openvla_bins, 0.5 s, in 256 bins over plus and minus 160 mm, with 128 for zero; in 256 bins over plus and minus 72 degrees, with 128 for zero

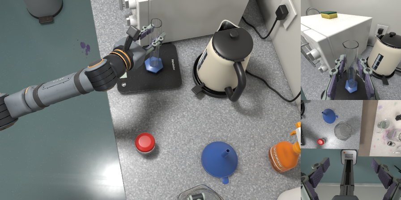R 88 241 571, -1 36 93, 21 91 -35, 106. L 12 -190 967, 58 -56 59, 79 58 -22, 30. Camera 1060, 1 -36 -93

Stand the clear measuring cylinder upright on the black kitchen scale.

128 128 128 128 128 128 255 128 130 134 128 128 128 0
